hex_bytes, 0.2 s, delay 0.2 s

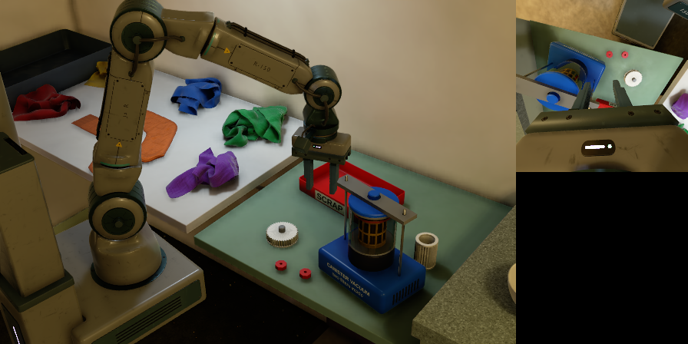R 92 767 1144, 0 100 0, -91 0 40, 40. Base. Camera 1792, -3 54 84, 100 5 0

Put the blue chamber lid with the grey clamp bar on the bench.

71C6507BC807800A22A29800800800
